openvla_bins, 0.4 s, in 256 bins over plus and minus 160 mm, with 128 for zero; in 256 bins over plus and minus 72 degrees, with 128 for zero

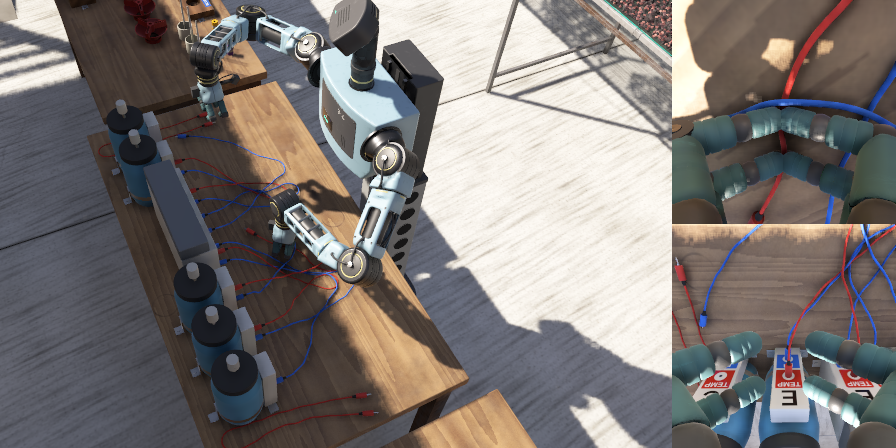R -368 -326 1950, -5 60 80, 45 73 -52, 26, tips 19 -21 109, 19 21 109, -19 21 109, -19 -21 109. L -152 75 1967, -5 60 80, -21 78 -59, 0, tips 19 4 109, 19 -8 109, -19 -6 109, -19 5 109. Base. Camera 1626, 5 -60 -80

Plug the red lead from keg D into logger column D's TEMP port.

128 128 128 128 128 128 60 128 128 128 128 128 128 128 128 128 128 128 128 128 128 128 128 128 128 0 128 128 128 128 128 128 128 128 128 128 128 128 128 128 128
